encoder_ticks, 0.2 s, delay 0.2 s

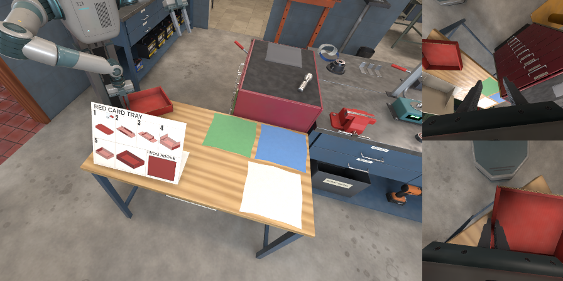R joints 98 26 -125 112 -96 58 -81, 523 -122 837, 0 0 -100, 24 97 0, 9. L joints 111 70 -86 139 84 -90 69, 505 330 1151, 50 1 -87, 0 100 1, 60. Torso joints 727. Base. Camera 1441 -411 1650, -41 48 -78, 69 72 8
3158,2347,630,3326,957,2713,1129,9,3305,2840,1073,3626,3005,1027,2831,60,727,0,0,2048

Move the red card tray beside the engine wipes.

3223,2370,668,3362,1027,2755,1098,7,3305,2840,1073,3627,3005,1027,2832,60,727,0,0,2048
